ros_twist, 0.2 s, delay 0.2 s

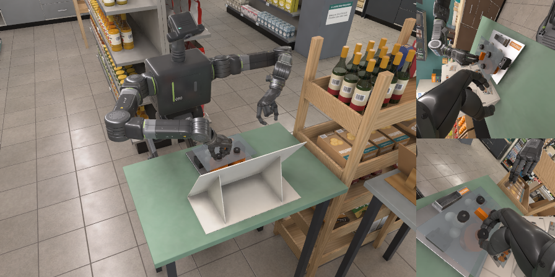R 449 -19 99, 0 -1 -100, -17 98 -1, 20, tips 14 30 123, 24 66 125, 6 65 124, -10 40 60, -21 39 54. L 418 258 172, 48 4 -88, 7 99 8, 45, tips 15 -17 124, 24 -76 125, 6 -77 125, -10 -40 66, -21 -39 59. Base. Camera 1319 -509 992, -70 35 -63, 46 89 -1

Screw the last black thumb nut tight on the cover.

right_twist: {linear: {x: -0.003, y: 0.000, z: 0.000}, angular: {x: -0.02, y: 0.01, z: -1.36}}
right_gripper: {position: 0.006}
right_thumb: {thumb_x: 0.001, thumb_y: -0.013, thumb_z: 0.008}
right_index: {index_x: -0.002, index_y: 0.007, index_z: 0.003}
right_middle: {middle_x: 0.001, middle_y: 0.005, middle_z: 0.003}
right_ring: {ring_x: -0.002, ring_y: 0.004, ring_z: -0.005}
right_little: {little_x: 0.000, little_y: 0.000, little_z: 0.000}
left_twist: {linear: {x: 0.000, y: 0.000, z: 0.000}, angular: {x: 0.00, y: 0.00, z: 0.00}}
left_gripper: {position: 0.045}
left_thumb: {thumb_x: 0.000, thumb_y: 0.000, thumb_z: 0.000}
left_index: {index_x: 0.000, index_y: 0.000, index_z: 0.000}
left_middle: {middle_x: 0.000, middle_y: 0.000, middle_z: 0.000}
left_ring: {ring_x: 0.000, ring_y: 0.000, ring_z: 0.000}
left_little: {little_x: 0.000, little_y: 0.000, little_z: 0.000}
cmd_vel: {linear: {x: 0.000, y: 0.000}, angular: {z: 0.00}}
